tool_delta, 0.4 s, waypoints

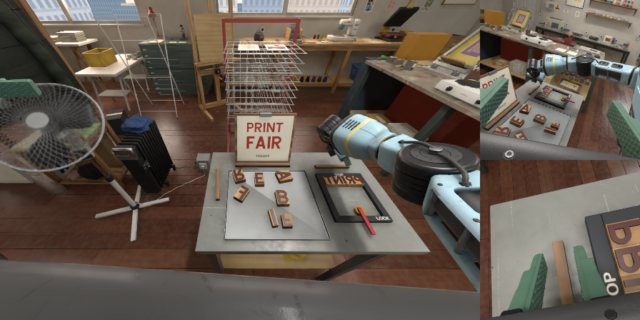R 457 489 488, 63 78 0, 1 -1 -100, 31. L -277 86 167, 95 7 30, 30 1 -95, 110. Base. Camera 542, 0 71 71, 100 0 0

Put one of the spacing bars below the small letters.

R479497525499500501500 L500500500 B500500500
